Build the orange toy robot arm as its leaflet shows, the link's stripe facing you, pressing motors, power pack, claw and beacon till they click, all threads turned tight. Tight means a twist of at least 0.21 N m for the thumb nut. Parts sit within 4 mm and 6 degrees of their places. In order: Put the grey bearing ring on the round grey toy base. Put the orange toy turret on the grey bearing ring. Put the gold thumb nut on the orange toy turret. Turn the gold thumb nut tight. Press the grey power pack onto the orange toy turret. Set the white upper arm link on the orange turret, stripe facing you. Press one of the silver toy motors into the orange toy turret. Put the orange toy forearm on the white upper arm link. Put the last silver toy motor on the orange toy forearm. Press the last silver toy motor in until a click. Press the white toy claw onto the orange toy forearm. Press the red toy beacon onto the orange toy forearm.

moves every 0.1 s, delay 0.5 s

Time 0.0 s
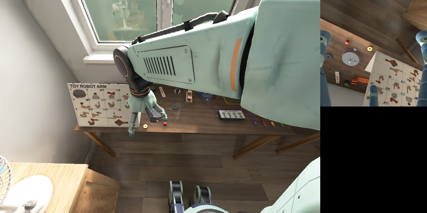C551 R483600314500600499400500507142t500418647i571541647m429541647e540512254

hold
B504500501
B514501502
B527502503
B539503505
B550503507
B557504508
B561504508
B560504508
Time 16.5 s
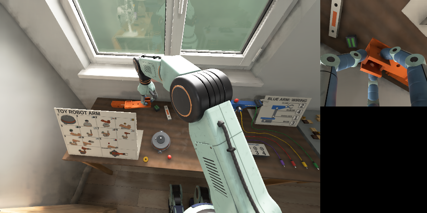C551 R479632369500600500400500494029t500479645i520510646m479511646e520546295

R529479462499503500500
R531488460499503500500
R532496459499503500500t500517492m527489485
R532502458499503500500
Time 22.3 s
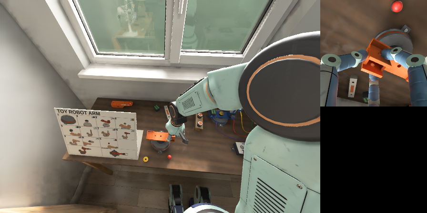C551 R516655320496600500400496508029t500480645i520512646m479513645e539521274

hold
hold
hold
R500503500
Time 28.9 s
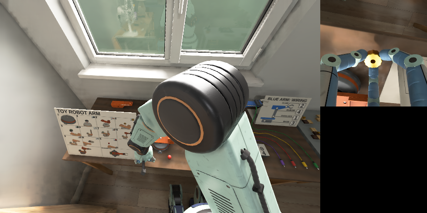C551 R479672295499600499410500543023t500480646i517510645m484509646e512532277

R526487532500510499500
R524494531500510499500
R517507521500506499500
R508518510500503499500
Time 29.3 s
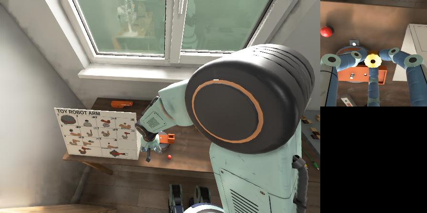C551 R488660307499600499415500553023t500480646i517510645m484509646e522526274

R502514503i488492493m512491493
hold
hold
hold
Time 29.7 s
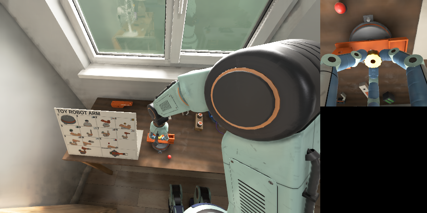C551 R497656320500600498423501564023t500480646i517510645m484509646e529525277

R499504501500499500500
R499508501
R499508500
R500506500
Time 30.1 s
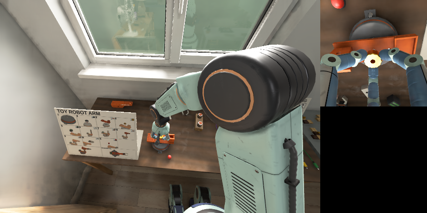C551 R500661322501600498425502566023t500479646i517509645m483509646e529528281

R500505500
R500504500
R500503500
R500502500
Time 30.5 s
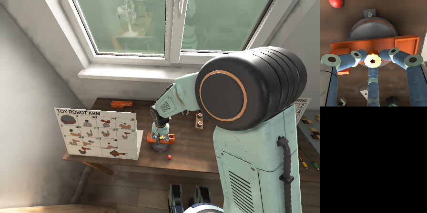C551 R499663322501600498424502566023t500479646i517509645m483509646e528529282

hold
hold
R500500500500514500500
R500500500500528499500
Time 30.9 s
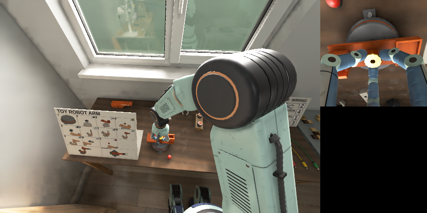C551 R499665322501600498425502566023t500479646i517509645m483509646e527531283

R500500500500537499500t500511495i489492494
R500499499500540499500
R500499499500538500500
R499500499500532500500t500509496i491494496m509493495
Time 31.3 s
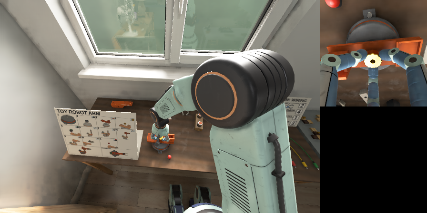C551 R499666322501600498425502566023t500479646i517509645m483509646e527531283

R499500499500519500500t500503499i497498499m503498499
R499499499500506500500t500499500i501500500m499500500
Rt500496500i503501500m498501500
Rt500496500i504502500m497501500
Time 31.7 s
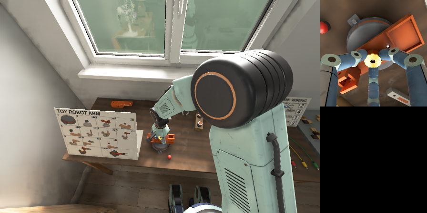C551 R499666322501600498474503596023t500479646i517509645m483509646e527531284

hold
Rm499500499
hold
hold
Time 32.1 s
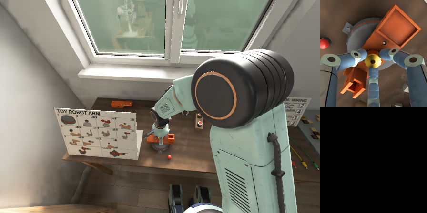C551 R499666322500600498497502600027t500478646i518510646m481511646e527531284

hold
R501493500501500501500m499501501
R501486500502497502500t500504501i496498501m503499501
R501489500502479501500t500511501i491495501m509496501
R501496500501459500500t500511500i490495500m510495500
R500500500501451500500t500504499i497499499m503498499
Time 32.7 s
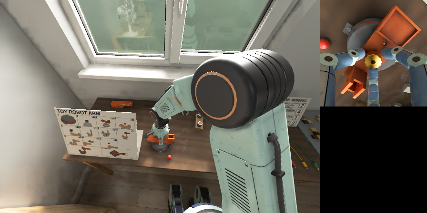C551 R499666322500600497497503600033t500475646i522512646m479511645e527531284

R500500500501450500500t500505498i493496497m506496497
R500500500500450500500t500504500i496498500m504498500
R500500500500449499500t500503499i496498499m504498499
R500500500501449500500t500507496i491495495m509495495
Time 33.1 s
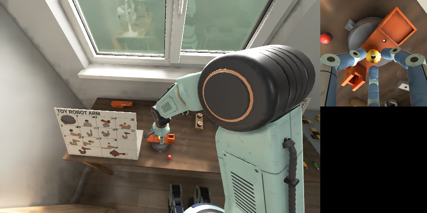C551 R499662322499600500483500599026t500479647i518510647m482511647e529528281

R500500500501449500500t500501500i499500500m500499500
R500500500501450500500t500503499i495497498m504497498
R500500500500450500500
R500500500500448499500t500498502i502501502m498501502
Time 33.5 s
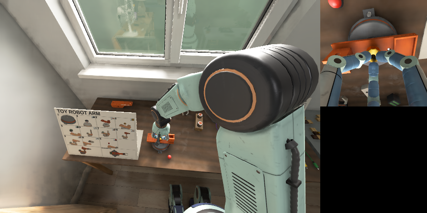C551 R499662322499600500426499567011t500487646i511507645m488507645e529528281

R500500500501449500500t500499501i500500501m500501501
R500500500501450500500i499500500
R500500500501449500500t500499501i502501501m499501501
R500500500501448500500
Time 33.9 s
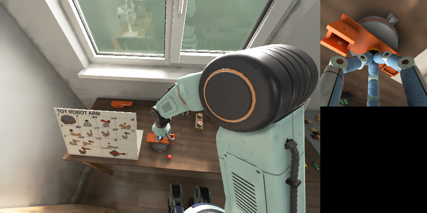C551 R499662322499600500401499487001t500491645i507504644m492504644e529528281

R500500500501449500500
R500500500501450500500
R500500500500453500500
R500503500500470500500
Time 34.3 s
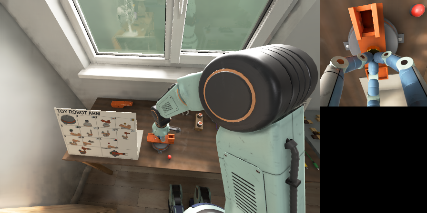C551 R500662322499600500439499421002t500490646i507504645m492505645e529528281

R500505500500494500500
R500504500500521500500
R500504500499544500500
R500504499499554500500
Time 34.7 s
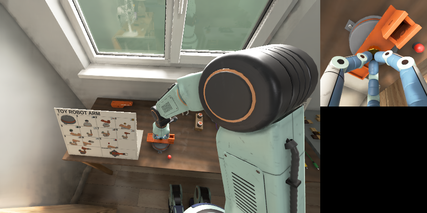C551 R499662322499600500512500401005t500489647i509505646m491505646e529528281

R500504499499556500500
R500504499499556500500i500501501
R500504499499556500500
R500504499498556500500
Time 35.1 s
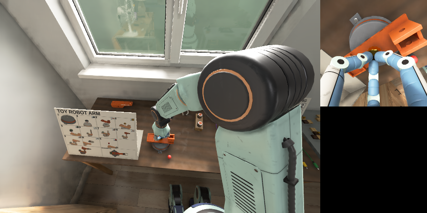C551 R499662322499600500525500403005t500489646i509505646m491505646e529528281

R500504499498556500500
R500504499499556500500i500502501
R499504499499555501500
R499504499499555501500
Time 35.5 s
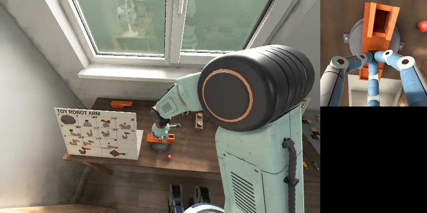C551 R499662323499600501447500415005t500489646i510505646m491505646e528528281

R499504499499556500500i500503501
R499504499499556500500
R499503500500555501500
R499503500500555501500i501503501
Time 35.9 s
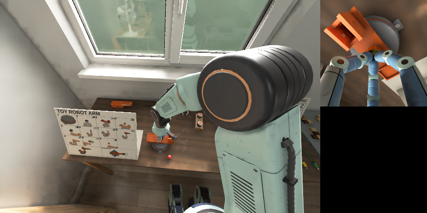C551 R500663323500600500402500483005t500489646i510505646m491505646e528529281

R499503500499556501500i502503501
R499503500499556501500
R499503500500556500500t500499501
R499503501500556500500
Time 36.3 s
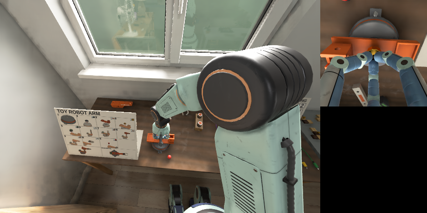C551 R500663322500600499421500561005t500489646i508505646m491505646e528529281

R499503501500556500500
R499503501500555500500i503502501
R499503501500556500500i503501501
R500503501500556501500t500498501
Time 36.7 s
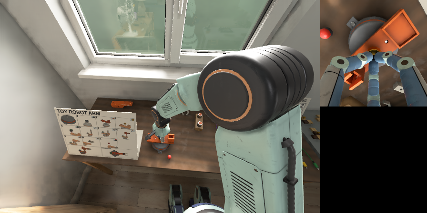C551 R500663322499600499491501600005t500489646i508506646m491505646e528529281

R500503501500556501500
R500503501499556500500
R500503501499556500500i503501502
R500503501499556500500
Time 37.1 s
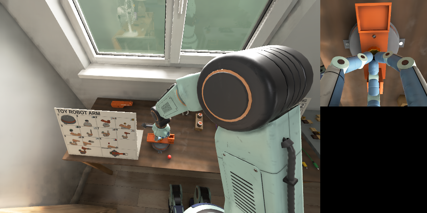C551 R499663322499600500567501574005t500490646i509506646m491505646e528529281

R500502500499551500500
R500500500499533499500i503501502
R500499500500512499500t500498501
R500499500t500499500
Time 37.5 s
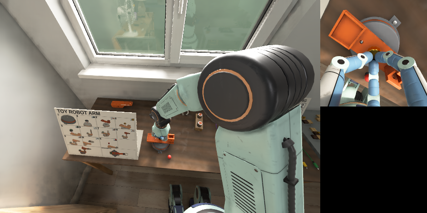C551 R499663322498600500600502501005t500490646i509506646m491505646e528529281

Rt500501500i501502501
Rt500501499i500501500
Rt500501499i499500499
R500500500500496500500i498500499
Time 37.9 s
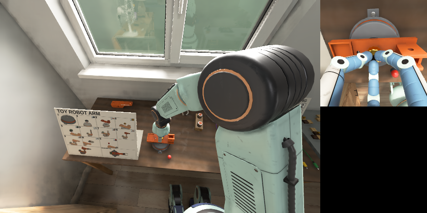C551 R499662322499600499578501437006t500488647i511505647m491505646e529529281

R500500500500477500500
R500500500500457500500
R500500500501448500500
R500500500501446500500
R500499500500446500500
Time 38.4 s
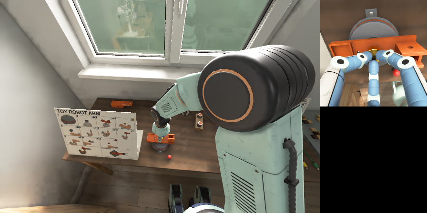C551 R499662322499600500576501436007t500489647i511506648m491505646e529528281

R500500500500446500500
R500500500501445500500i500499500
R500500500501445500500
R500500500500445500500
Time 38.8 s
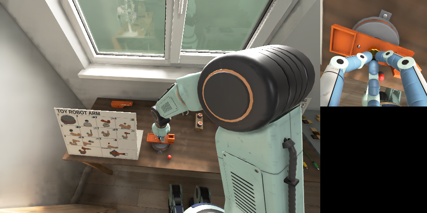C551 R499662322499600500599501485006t500489646i510506647m491505646e529528281

R500500500500446500500
R500500500501445500500
R500500500501446500500
R500500500500446500500
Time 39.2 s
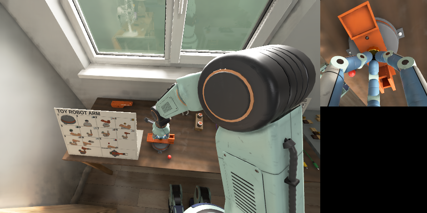C551 R499662322499600500578501562006t500489646i510506647m491505646e529528281

R500500500500446499500
R500500500501446500500
R500500500501445500500
R501500500501446500500
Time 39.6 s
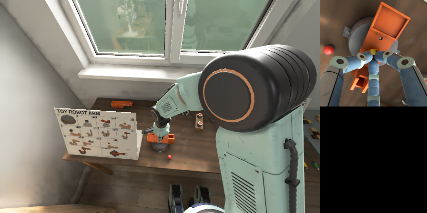C551 R499662322499600500517500599006t500489646i510505647m491505646e529528281

R500500500500447500500
R500500500500446499500
R500500500501446500500
R500500500501446500500
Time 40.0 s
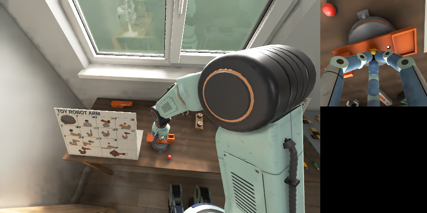C551 R499662322499600500431499572006t500489646i510505647m491505646e529528281

R500500500501446500500
R500500500501447500500
R500500500501446500500
R500500500501446500500
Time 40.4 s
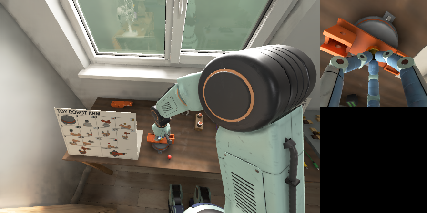C551 R500662322499600499400499508006t500489646i510505647m491505646e529528281

R500500500501445499500
R500500500501445499500
R500501500500450500500
R500503500500468500500
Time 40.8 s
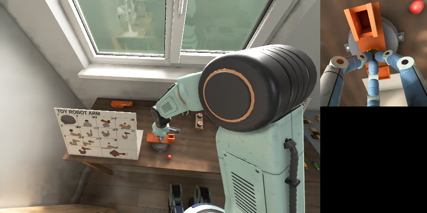C551 R500662322499600500434499425006t500489646i510505647m491505646e529528281

R500505500500494500500
R500504500500522500500
R499504500500544500500
R499504500499553501500
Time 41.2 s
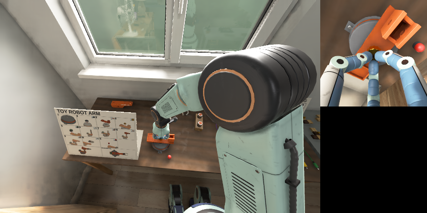C551 R500662322499600500510500401006t500489646i510505647m491505646e529528281

R499504500499556501500t500500501i500502501m499500501
R499504500499556500500i499503501
R499504499499555500500
R499504499499555500500
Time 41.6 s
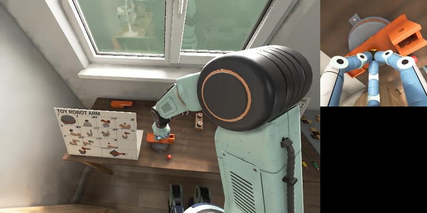C551 R500663322499600500524500403005t500489646i510504646m491505646e528529281

R499504499499556500500i499503500
R499504499499556501500
R499504499499556501500i500503500
R499504499499555500500i501500500
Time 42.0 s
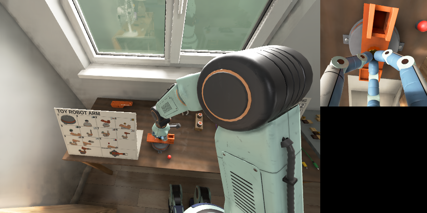C551 R499663323499600500446499416006t500489646i510504646m491505646e528529281

R499504500499555500500i501499500
R499504500499556501500
R499504500500556501500i500499500
R499504500500555501500m500501500
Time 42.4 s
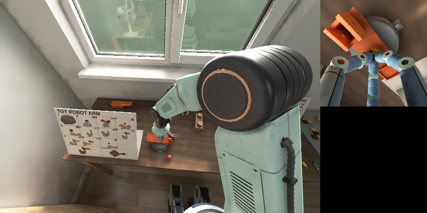C551 R499663322499600500401499483006t500489647i509506646m491505647e528529281

R499504500499556501500
R499504500499556501500
R499504500500556500500m499501500
R499503500500556500500
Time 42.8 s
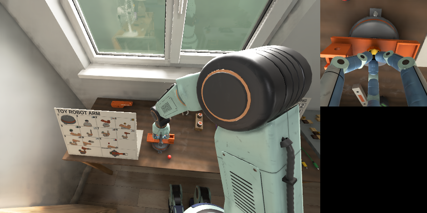C551 R500663322499600500421500561006t500489647i510506646m491505647e528529282

R499503501500556501500
R499503501500556501500
R499503501499556500500t500499500
R499503501499556500500t500498501
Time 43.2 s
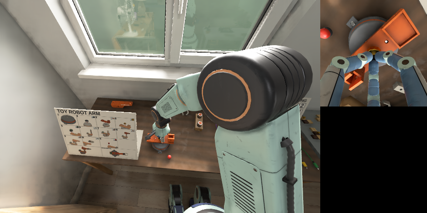C551 R500663322499600499490501600006t500489647i510506646m491505646e528529282

R500503500500556500500
R500503500500556500500
R500503500499555500500i500501501m499499501
R500503500499555500500t500497501
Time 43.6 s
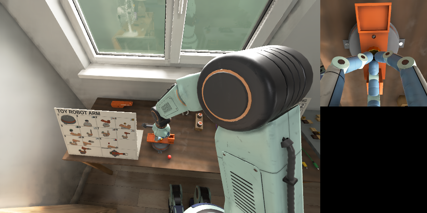C551 R499663322499600500567501574005t500490646i509505646m490506646e528529281

R500502499500552500500
R500501499500533500500i500502501m499498501
R500499499
hold
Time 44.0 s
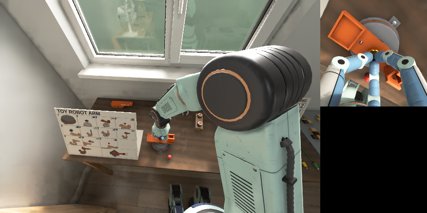C551 R499663322499600500600501500005t500490646i510505646m491507646e528529282

R500499500500501500500t500501500i500501500
Ri500500499m501501499
Ri500499499
R500500500500497500500
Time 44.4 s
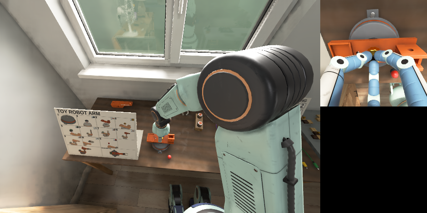C551 R500663322499600500578501437007t500488647i510504647m491506647e528529281

R500500500500477500500
R500500500500457500500
R500500500501448500500
R500500500501445500500
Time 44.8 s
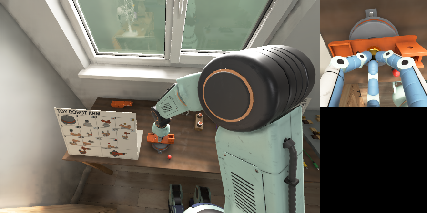C551 R500662322499600500577501436007t500488647i509506647m490505647e529528281

R500500500500445500500
R500500500500446500500
R500500500501446500500
R500500500501446500500
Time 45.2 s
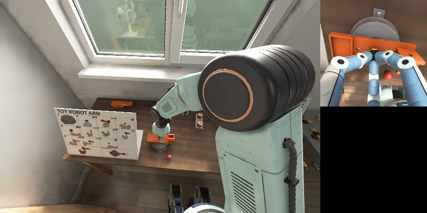C551 R500662322499600500593501464006t500488647i509505646m491506646e529528281

R500500500501445500500
R500500500501445500500
R500500500500446500500
R500500500500445499500
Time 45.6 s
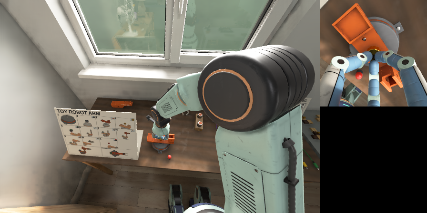C551 R500662322499600499589501545006t500488647i510505646m491506646e529528281

R500500500501446500500
R500500500501446500500
R500500500501447500500
R500500500500446500500
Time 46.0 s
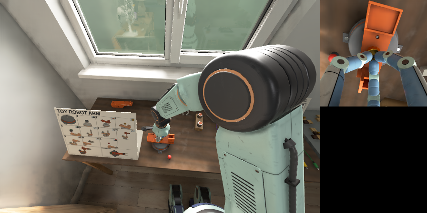C551 R500662322499600500528500596006t500488647i510505646m491506646e529528281

R500500500500446499500
R500500500501446499500
R500500500501446500500
R500500500501445500500
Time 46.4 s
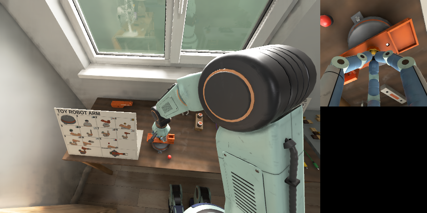C551 R500662322499600500448499585006t500488647i510505646m491506646e529528281

R500500500501446500500
R500500500500445500500
R500500500500446499500
R500500500501446500500
